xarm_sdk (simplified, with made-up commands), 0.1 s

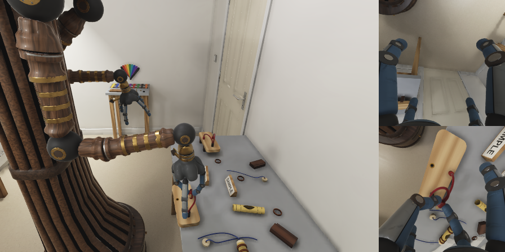R 521 -283 128, 15 0 -99, 93 -34 14, 9, tips 0 -14 179, 116 0 177, -1 15 179, -116 0 177. L 239 425 190, 23 26 -94, -87 48 -8, 195, tips 0 110 179, 110 0 179, 0 -110 179, -110 0 179. Base. Camera 380 -902 757, 16 88 -45, 99 -15 6
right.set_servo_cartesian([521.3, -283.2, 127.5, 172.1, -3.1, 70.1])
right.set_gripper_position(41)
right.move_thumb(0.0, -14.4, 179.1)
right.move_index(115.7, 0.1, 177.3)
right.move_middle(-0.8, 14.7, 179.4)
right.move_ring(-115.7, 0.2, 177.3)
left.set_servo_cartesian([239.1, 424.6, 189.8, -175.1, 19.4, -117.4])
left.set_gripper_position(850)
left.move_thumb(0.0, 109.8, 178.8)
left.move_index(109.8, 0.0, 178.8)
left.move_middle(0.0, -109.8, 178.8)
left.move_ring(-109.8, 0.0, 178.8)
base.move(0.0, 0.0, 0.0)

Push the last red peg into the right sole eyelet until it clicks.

right.set_servo_cartesian([516.9, -282.7, 128.1, 173.6, -6.2, 47.5])
right.set_gripper_position(0)
right.move_thumb(0.0, -4.9, 174.4)
right.move_index(115.2, 0.1, 177.5)
right.move_middle(-0.3, 1.2, 172.3)
right.move_ring(-115.5, 0.2, 177.4)
left.move_middle(0.0, -109.9, 178.8)
base.move(0.0, -0.2, 0.0)
